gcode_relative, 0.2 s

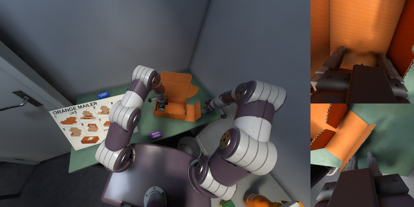R 488 -260 856, 21 20 -96, 76 -65 3, 30. L 480 38 797, 1 -19 -98, -100 -3 0, 94. Base. Head 12 54. Camera 11 13 1520, 57 12 -81, 20 -98 0

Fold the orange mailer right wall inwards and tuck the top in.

T1 G91 G1 X0.1 Y14.1 Z-12.7 A3.5 B4.7 C-6.0 S15.8
T2 G91 G1 X0.0 Y0.3 Z0.0 A0.0 B0.0 C0.0 S93.9
